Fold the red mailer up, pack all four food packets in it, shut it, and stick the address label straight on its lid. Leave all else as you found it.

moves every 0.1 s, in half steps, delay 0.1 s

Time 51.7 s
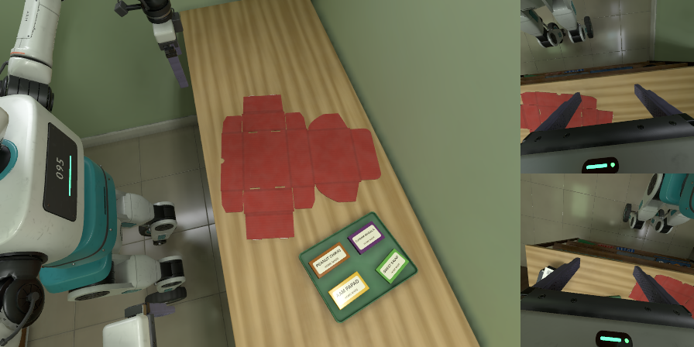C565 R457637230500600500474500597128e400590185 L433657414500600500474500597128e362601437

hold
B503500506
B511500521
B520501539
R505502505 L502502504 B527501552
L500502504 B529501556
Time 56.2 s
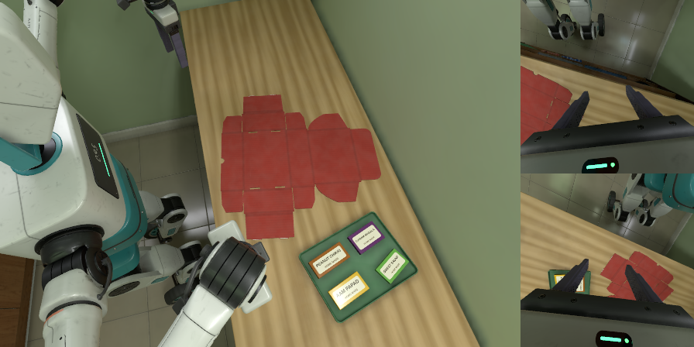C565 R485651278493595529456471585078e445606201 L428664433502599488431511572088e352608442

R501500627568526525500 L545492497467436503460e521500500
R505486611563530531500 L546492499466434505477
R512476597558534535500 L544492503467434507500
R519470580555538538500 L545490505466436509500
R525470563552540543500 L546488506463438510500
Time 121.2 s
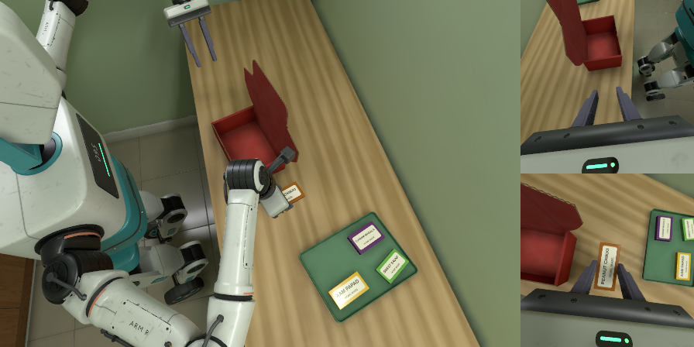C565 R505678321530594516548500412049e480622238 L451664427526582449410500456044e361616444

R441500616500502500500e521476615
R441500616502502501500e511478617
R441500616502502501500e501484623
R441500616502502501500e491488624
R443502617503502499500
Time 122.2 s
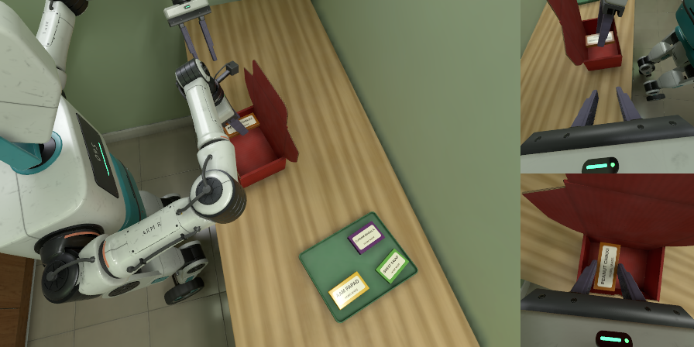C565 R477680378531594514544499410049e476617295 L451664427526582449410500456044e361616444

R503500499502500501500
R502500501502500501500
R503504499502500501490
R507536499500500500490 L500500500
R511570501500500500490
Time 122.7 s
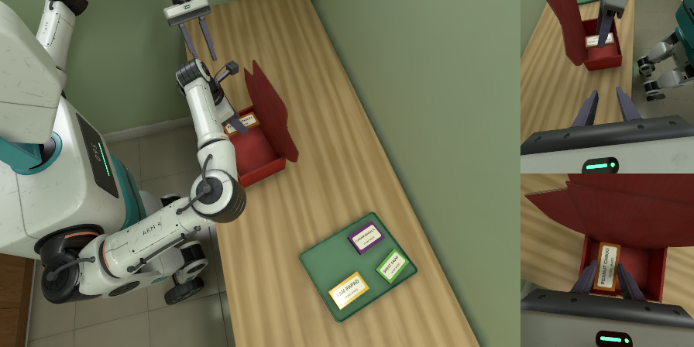C565 R478681377531594516544501410049e476619294 L451664427526582449410500456044e361616444

R505588503
R502586501
R500566500
R500540500500500500515
R500518500
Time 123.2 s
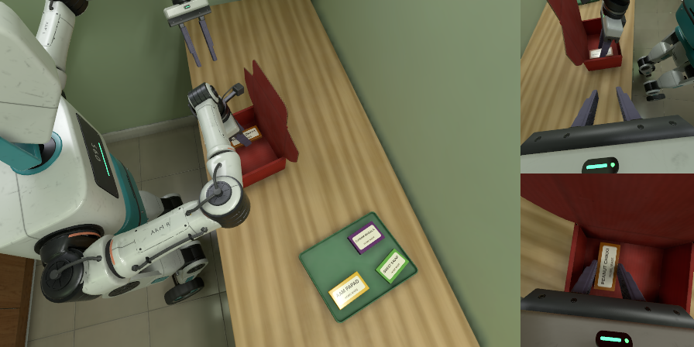C565 R479702378531594515544500410048e478629295 L451664427526582449410500456044e361616444

hold
hold
R498492499
R496456498
R494416494
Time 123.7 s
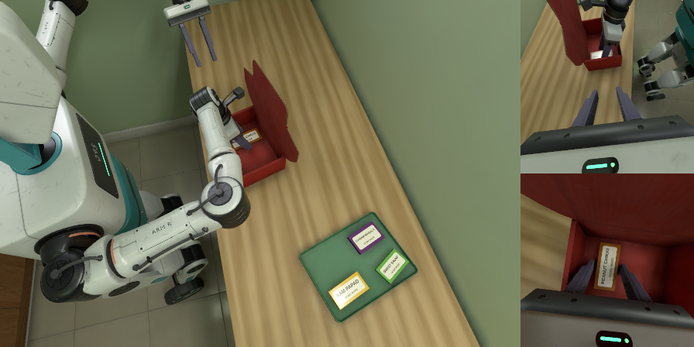C565 R479701378530594515544500410063e477628295 L451664427526582449410500456044e361616444

R496388486
R501386473500498500503
R524422438500496500500
R547468403e526478399
R561494385e527496381
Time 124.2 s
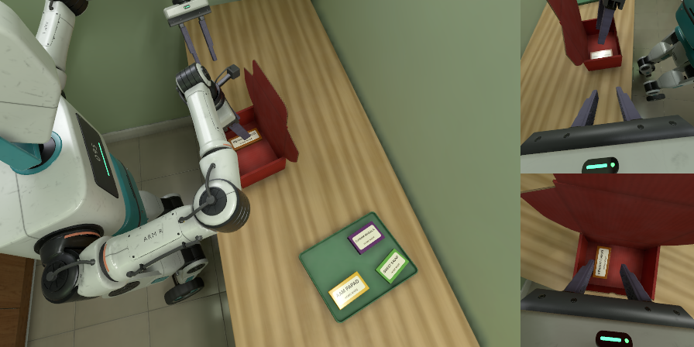C565 R482677368531594516546501411066e480616280 L451664427526582449410500456044e361616444

R562502383497498501500
R562504383
R562504383498498499500
R562504383500498500500
R561504385499498502500
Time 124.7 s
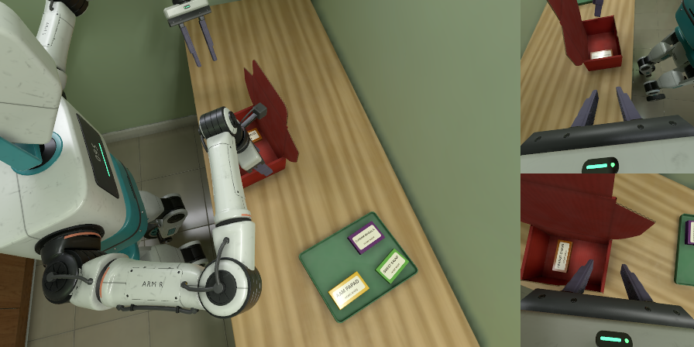C565 R498677336531594517547500412066e482621246 L451664427526582449410500456044e361616444

R562506386497498501500e472520395
R566506388498498499500e465520400
R568506389e461520411
R569510387498498499500e458520421
R570510390
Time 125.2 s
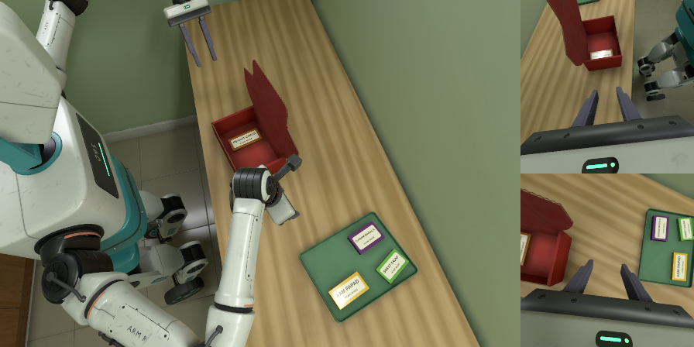C565 R515679305530594517549500413066e472627220 L451664427526582449410500456044e361617444

R571508391500498500500
R570508390
R570508390498498499500
R570508390498498499500
R569514391498498499500
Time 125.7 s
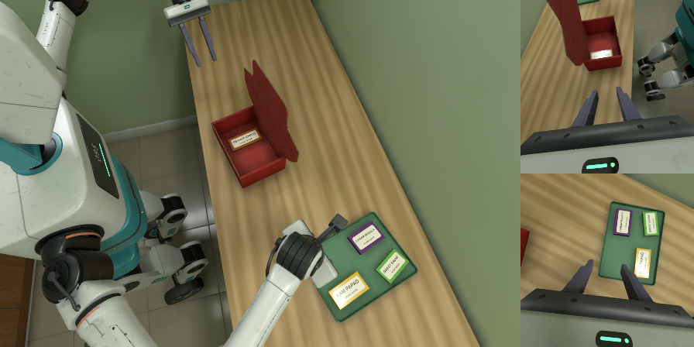C565 R534681274529594518551500414066e463631208 L451664427526582449410500456044e361616444

R560540403498498499500
R547564419498498499500
R527548453
R508516484
hold
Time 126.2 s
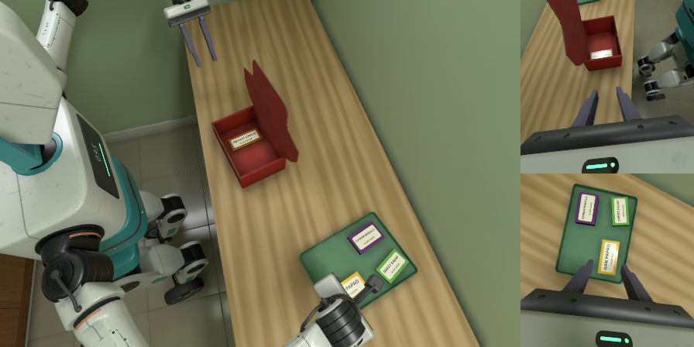C565 R546691254529594518553501415066e461634206 L451664427526582449410500456044e361616444

hold
R501500503
hold
R504514505
R514542507e510500512
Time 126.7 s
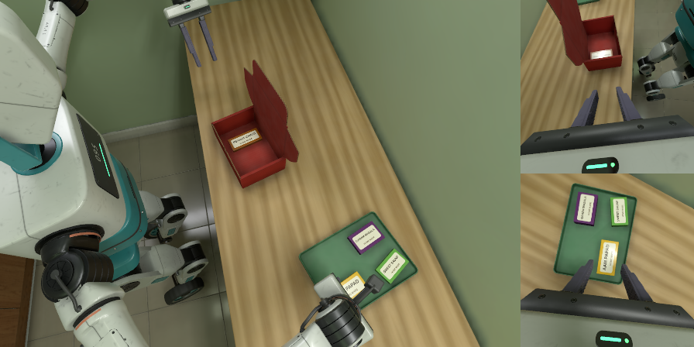C565 R546692254529594518552500415066e461634206 L451664427526582449410500456044e361616444

R519556510e515502515
R519550510
R510536507501500498497
hold
R500502500500500500500
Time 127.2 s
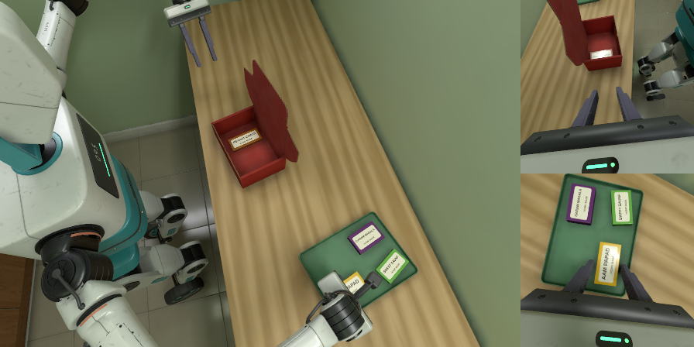C565 R550703256530594518552500415063e464635209 L451664427526582449410500456044e361616444

R500500500500500500497
R502500501
R501500498500500500497
hold
R500500500500500500497
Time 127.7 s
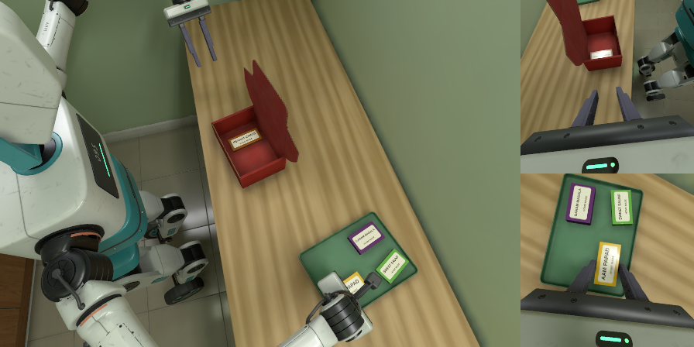C565 R550703256529594518553500415057e464635209 L451664427526582449410500456044e361616444

hold
R500500500500500500497
hold
R500500500500500500497
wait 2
R500484500
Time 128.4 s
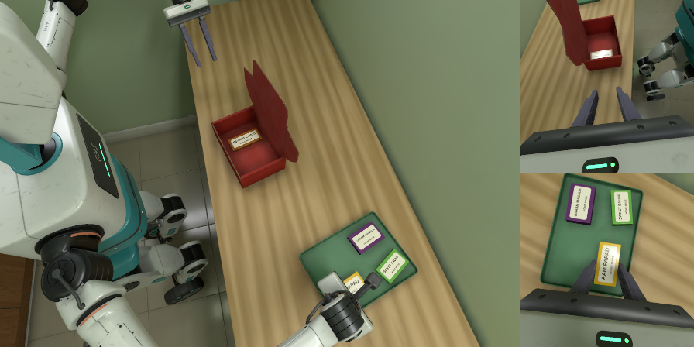C565 R550703256529594518552500415051e464635209 L451664427526582449410500456044e361616444

R500456500
R493424512
R480400533500502500500
R462408559
R442440585499502502500
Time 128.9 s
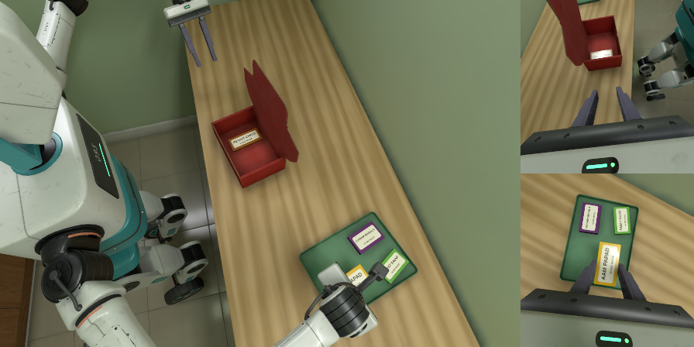C565 R546683263530594518552500414051e464632209 L451664427526582449410500456044e361616444

R428470598499504502500e508484511
R423486602e512486515
R421494603502502501500e517486523
R420496605502502501500
R420494605
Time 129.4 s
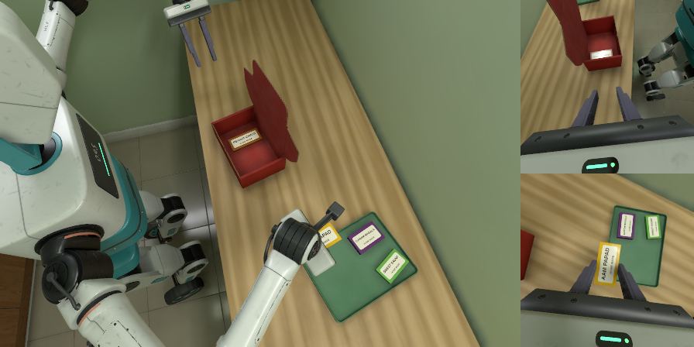C565 R526679291531594517549500413051e468628215 L451664427526582449410500456044e361616444

R418494604501502503500
R421496603501504503500
R426496606e538474579
R431498609500502500500e536474589
R436498613500502500500e533476604
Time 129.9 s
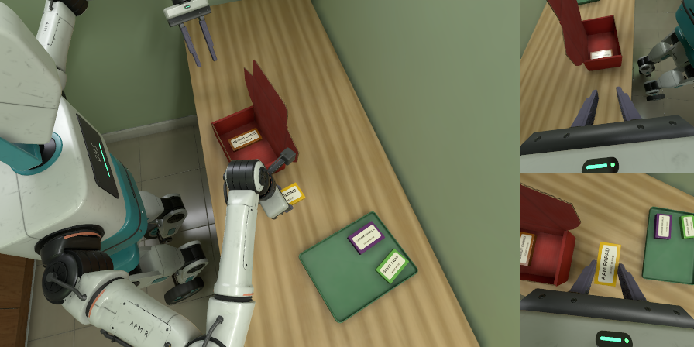C565 R505678320531594516547499412051e479622235 L451664427526582449410500456044e361616444

R439500615502502501500e526478613
R441502616502504501500e517480618
R445506618
R448512620
R462512593503502499500
